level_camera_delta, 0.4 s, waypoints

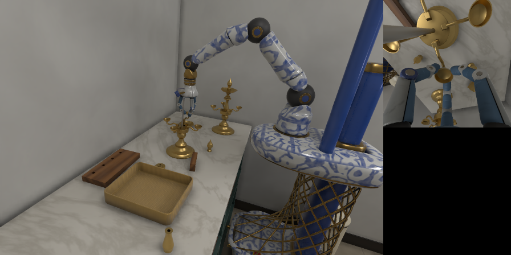R 8 363 1064, 1 100 1, -36 0 93, 27, tips 0 -24 146, 14 8 143, -21 12 146. Base. Camera 555, 3 39 92, 100 -7 0

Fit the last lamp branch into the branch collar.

R501506500501499499485t500514494i496497498m513485493 B500500500
